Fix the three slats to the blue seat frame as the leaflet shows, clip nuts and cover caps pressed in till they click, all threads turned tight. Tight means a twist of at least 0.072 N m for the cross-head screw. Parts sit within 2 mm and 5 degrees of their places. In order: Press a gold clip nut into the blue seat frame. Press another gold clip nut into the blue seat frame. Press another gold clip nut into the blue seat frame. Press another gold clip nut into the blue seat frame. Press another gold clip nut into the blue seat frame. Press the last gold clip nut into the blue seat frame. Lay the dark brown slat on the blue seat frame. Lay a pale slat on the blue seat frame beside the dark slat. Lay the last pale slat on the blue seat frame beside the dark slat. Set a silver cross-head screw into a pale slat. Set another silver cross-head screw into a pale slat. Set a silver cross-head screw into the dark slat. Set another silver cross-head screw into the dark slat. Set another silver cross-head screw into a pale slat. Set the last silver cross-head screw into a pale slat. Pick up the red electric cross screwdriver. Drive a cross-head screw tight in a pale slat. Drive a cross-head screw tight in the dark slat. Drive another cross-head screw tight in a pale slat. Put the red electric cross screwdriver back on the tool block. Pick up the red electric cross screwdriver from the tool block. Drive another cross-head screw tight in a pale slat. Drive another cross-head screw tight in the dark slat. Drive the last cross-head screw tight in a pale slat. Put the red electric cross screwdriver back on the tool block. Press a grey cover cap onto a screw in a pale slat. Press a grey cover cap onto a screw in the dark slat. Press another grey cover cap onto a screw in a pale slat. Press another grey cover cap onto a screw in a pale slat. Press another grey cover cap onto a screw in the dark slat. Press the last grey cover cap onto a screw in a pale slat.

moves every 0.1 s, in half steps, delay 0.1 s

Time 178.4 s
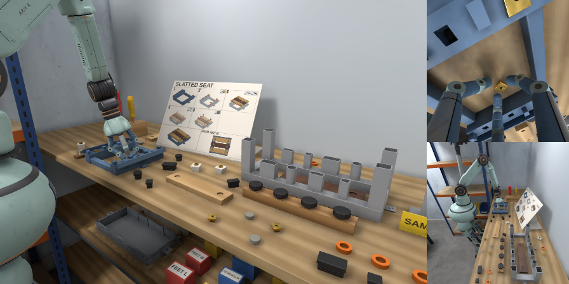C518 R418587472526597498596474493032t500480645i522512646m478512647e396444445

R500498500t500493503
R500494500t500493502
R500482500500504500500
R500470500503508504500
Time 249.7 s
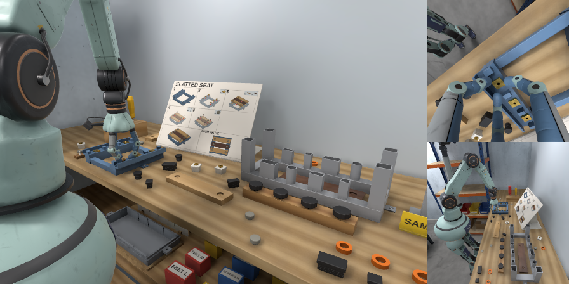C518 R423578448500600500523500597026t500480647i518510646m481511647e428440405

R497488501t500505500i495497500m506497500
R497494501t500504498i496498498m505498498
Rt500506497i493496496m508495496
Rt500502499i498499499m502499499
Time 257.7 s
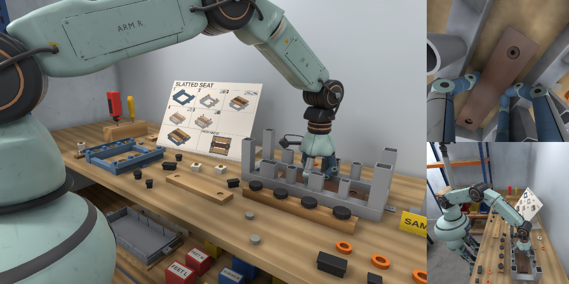C518 R570588417503600503563496577037t500459646i506518639m494518638e503478382

hold
hold
R498478499
R498452499
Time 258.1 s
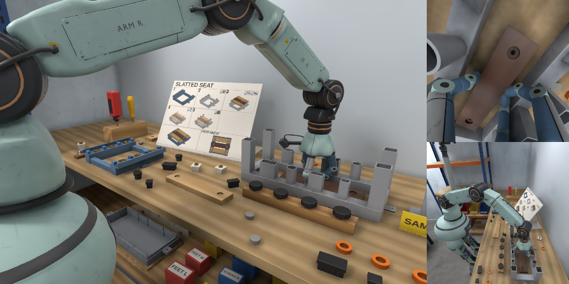C518 R570586417503600503563496577037t500459646i506518639m495518638e502477382

R495420497
R489398499
R478384504
R463386511497500501500
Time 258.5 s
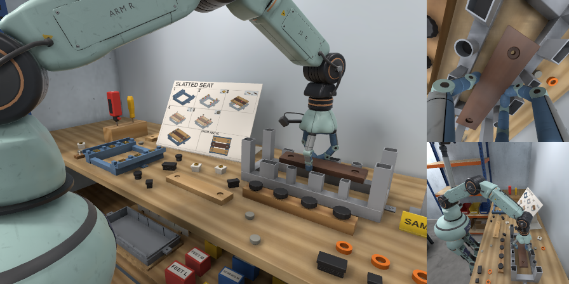C518 R569569417503600504563495577037t500459646i506518639m495518638e499468380

R445408519496500503500
R429434529496500504500
R409458537495500506500
R392474544493500505500
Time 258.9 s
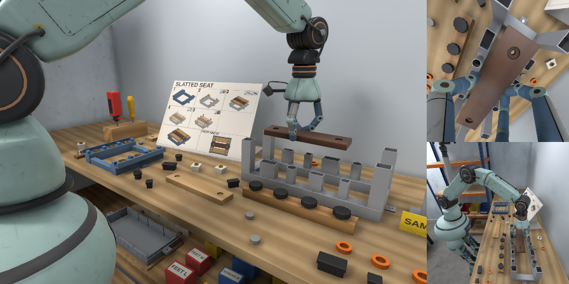C518 R556551422501600501563498577037t500459646i506518639m495518638e489452380

R383488546493500505500
R382496548495500506500
R382500548495500506500
R382500548495500506500
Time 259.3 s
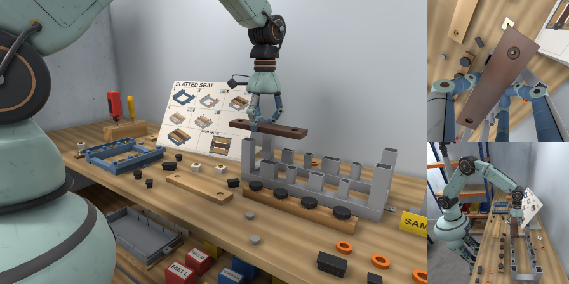C518 R527549433498600496563504577037t500459646i506518639m495518638e473442385

R382500548495500506500
R382500548495500506500
R381500549493500505500
R381500549495500506500
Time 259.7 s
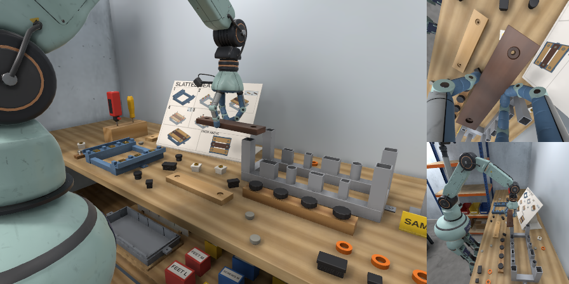C518 R505549442495600493563509577037t500459646i506518639m495518638e465439389

R382500548495498506500
R382500548496498504500
R379500549496500504500
R379500549495500506500
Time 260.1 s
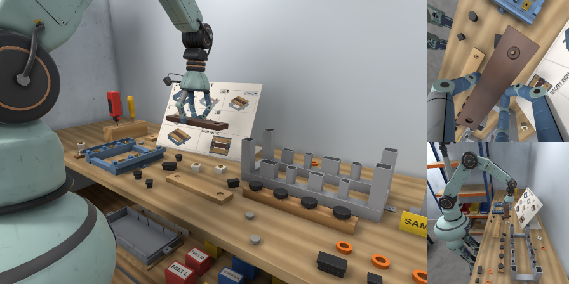C518 R479549453492599489562514577037t500459646i506518639m495518638e454438394

R382500548495500506500
R382500548495500506500
R383500549495500506500
R383502549495500506500
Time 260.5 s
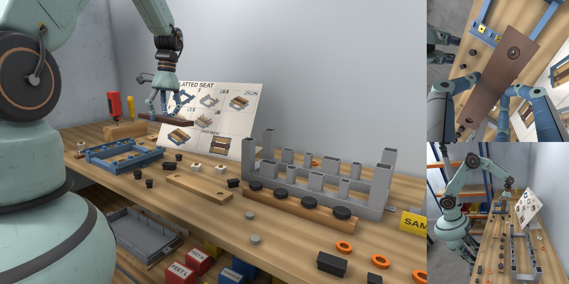C518 R450549465488598484561520576037t500459646i506518639m495518638e442441403

R392514544495500506500
R399526541496500504500
R412544536496500504500
R423560533
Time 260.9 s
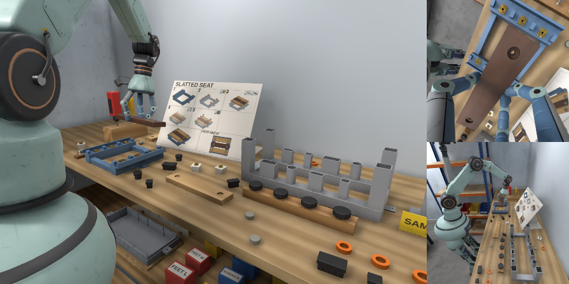C518 R430553473485597480561525575037t500459646i506518639m495518638e435446409

R432576528498500504500
R439582523498500504500
R457570514
R474552507
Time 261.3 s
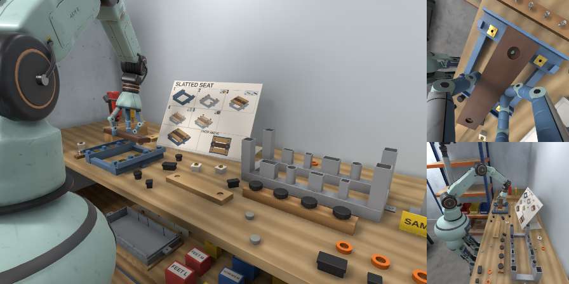C518 R415571479483596478560528575037t500459646i506518639m495518638e428461421

R487526503
hold
hold
hold
hold
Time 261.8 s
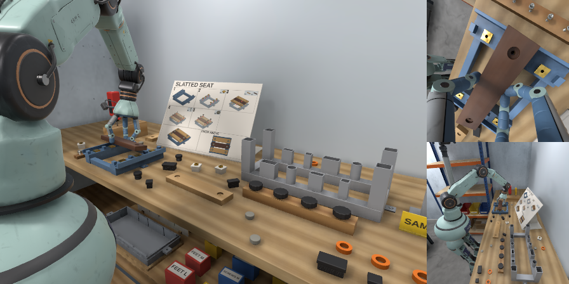C518 R413574479483596478560528575037t500459646i506518639m495518638e427463422

R502512501501500503500
R502522501501498503500
R504518497
R504506497
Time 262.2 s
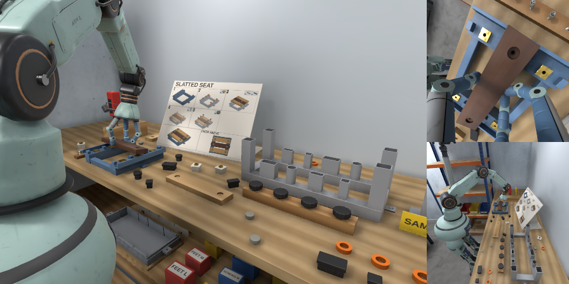C518 R414577479482596479559528576037t500459646i506518639m495518638e427465423

R504504497499500497500
R500508500497500496500
R502508501497500496500
R503504504
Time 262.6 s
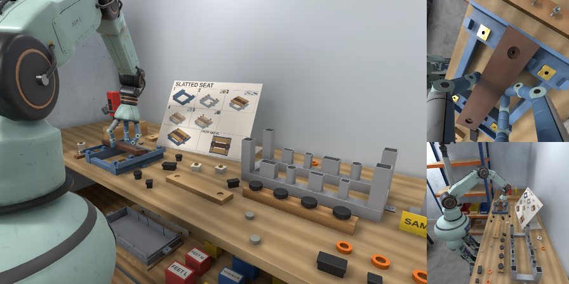C518 R414578479483596478560528575037t500459646i506518639m495518638e427466423

R503502504
R502504501
hold
hold
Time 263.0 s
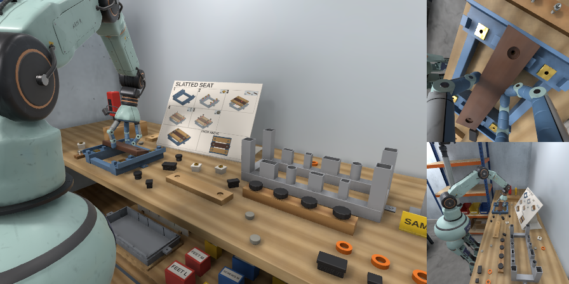C518 R414579479484596477560528575037t500459646i506518639m495518638e427467424

hold
R500500500508500493500
R498500499516500486500
R496500498520500483500
R498500499519500485500t500536486i483482485m516483486
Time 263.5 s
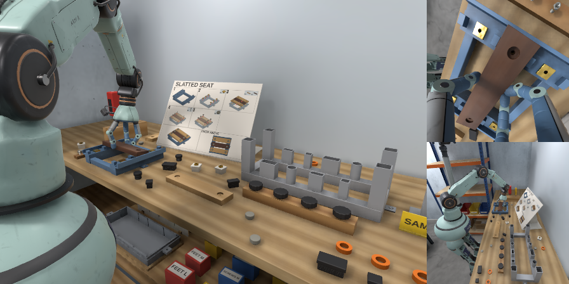C518 R414579479489598483561520576037t500459646i506518639m495518638e425463422

R498500499512500490500t500513497i494493496m505493496
Rt500499500i501500500m499500500
Rt500497500i503501501m497501501
Rt500497500i503501500
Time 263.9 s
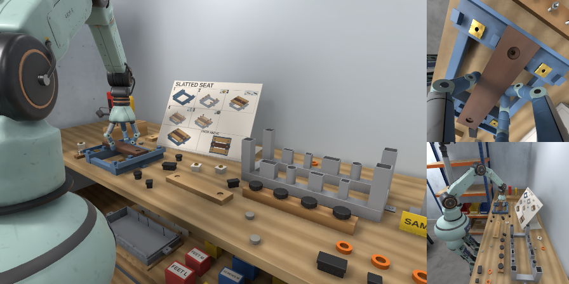C518 R414579479496600492562509578039t500458646i506519639m494519639e423459419

hold
R500500500t500496500i510503502m490503502
Rt500496500i519503505m480503505
Rt500498500i521502506m479502506
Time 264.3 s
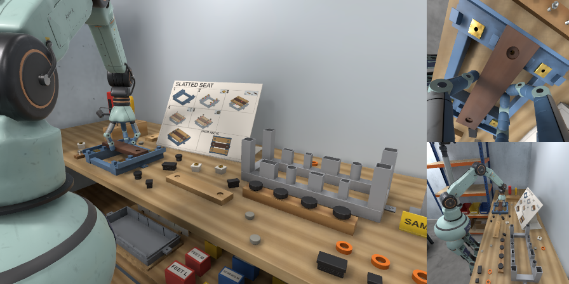C518 R414579479496600492562509578048t500453647i513521640m488521640e423459419

Rt500503500i517500505m482500505
Rt500502500i514501503m486501503
Rt500503500i509501501
R500498500t500501500i506501500m494501500
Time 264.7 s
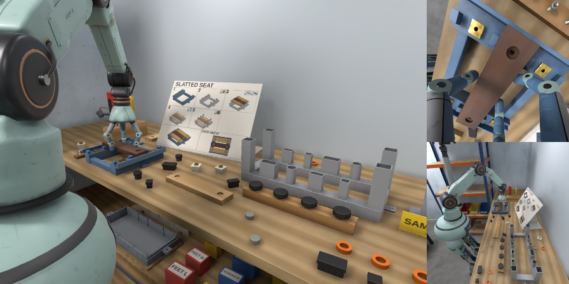C518 R414579479496600492562509578067t500454647i532521646m467521646e423459419

Rm497501500
Rt500497500i505502500m495502500
R500498500
R500494500t500496500i505502500m495502500
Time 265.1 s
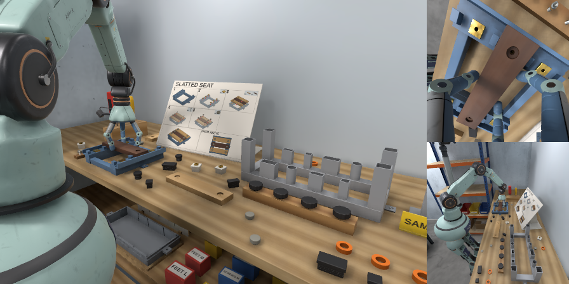C518 R414579479496600492562509578075t500454647i539523646m461523646e423459419

R500486500
R500480500m498501500
hold
R501496498
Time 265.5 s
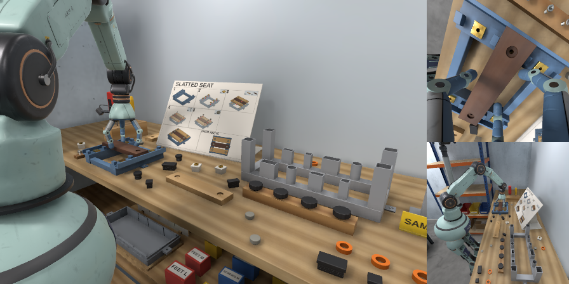C518 R414576479496600492562509578083t500451647i543524646m457525646e423457418

hold
hold
R500490500
R503478499
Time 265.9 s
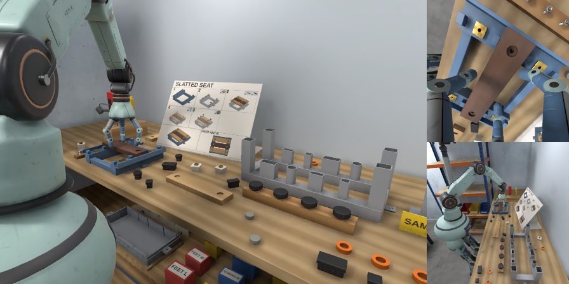C518 R414575479496600491562509578084t500450647i543525646m457525646e423457418

R513476496
R530482489
R559490472503500499500
R588494459
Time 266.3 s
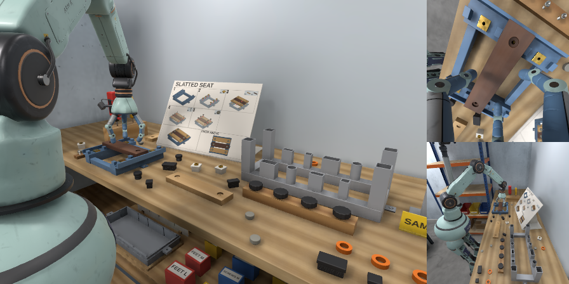C518 R418571477496600492562509578084t500450647i543525646m457525646e425453416

R607498449503502499500
R616502444
R615502442502502496500
R613502436502502496500
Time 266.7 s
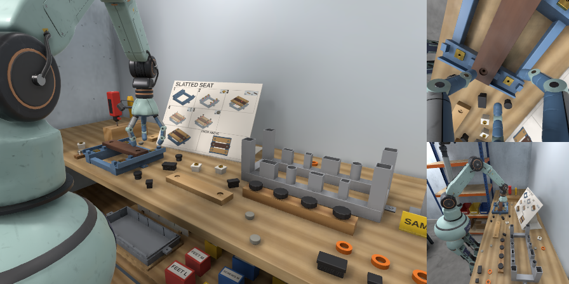C518 R445571464497600495563506577084t500450647i543525646m457525646e439445408

R609502427504502497500
R600502418
R589502408502502496500
R584504401502502496500
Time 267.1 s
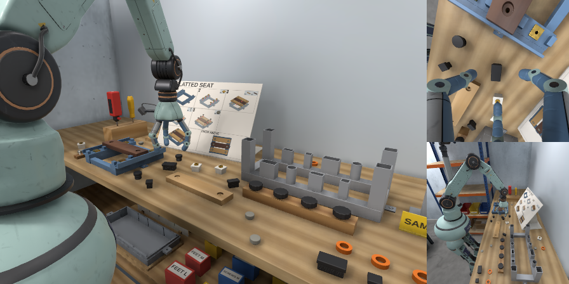C518 R466571446498600497564503576084t500450647i543525646m457525646e450439398

R579504397
R575504397501502498500
R569508403504502497500
R561514414
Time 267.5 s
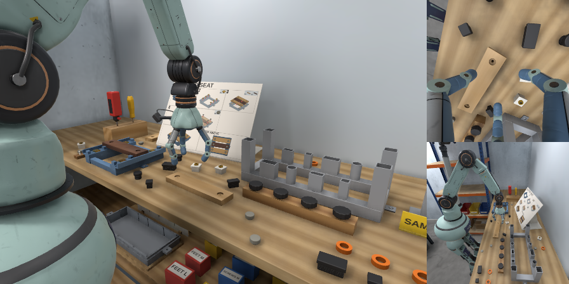C518 R483572424499600500565501576084t500450647i543525646m457525646e458435388

R540522444
R521526472
R507518490
hold
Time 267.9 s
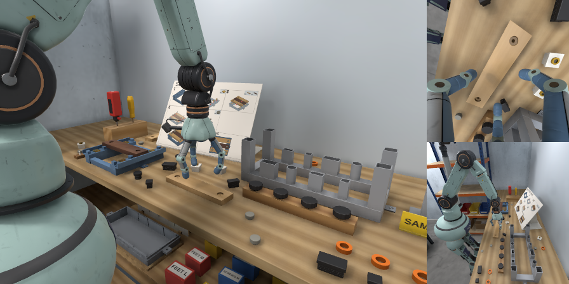C518 R488577416499600500565500576084t500450647i543525646m457525646e463436386

hold
hold
R500526500
R500548500
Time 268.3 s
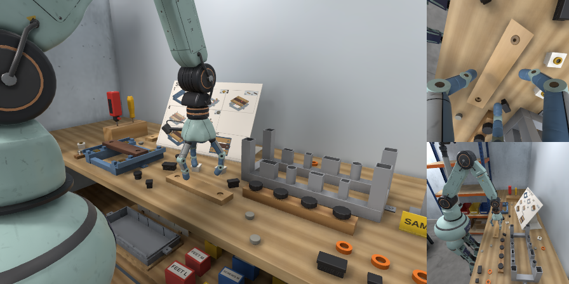C518 R488577416500600500565500576084t500450647i543525646m457525646e463436386

R500552500
R500540500501500498500
R498522499
hold
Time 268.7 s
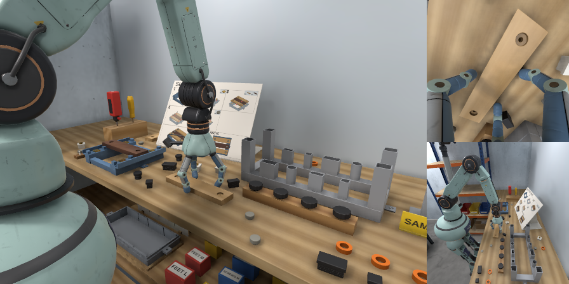C518 R488587416500600500565500576084t500450647i543525646m457525646e468443392

R500500500
Rt500506500i495497500m505497500
Rt500512500i489494500m511494500
Rt500512500
Rt500512500i490494500m510494500
